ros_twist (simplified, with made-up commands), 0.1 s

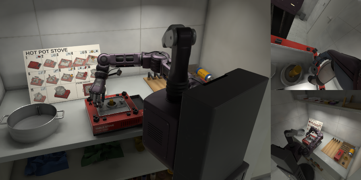R 471 39 90, -1 1 -100, -57 82 1, 35, tips 12 16 104, 20 63 105, 5 63 105, -9 34 55, -18 33 50. Base. Camera -339 466 643, 69 -54 -47, -62 -79 1

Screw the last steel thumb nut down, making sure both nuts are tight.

twist: {linear: {x: -0.001, y: -0.005, z: 0.000}, angular: {x: 0.00, y: 0.00, z: 0.00}}
gripper: {position: 0.035}
thumb: {thumb_x: 0.000, thumb_y: 0.000, thumb_z: 0.000}
index: {index_x: 0.000, index_y: 0.000, index_z: 0.000}
middle: {middle_x: 0.000, middle_y: 0.000, middle_z: 0.000}
ring: {ring_x: 0.000, ring_y: 0.000, ring_z: 0.000}
little: {little_x: 0.000, little_y: 0.000, little_z: 0.000}
cmd_vel: {linear: {x: 0.000, y: 0.000}, angular: {z: 0.00}}
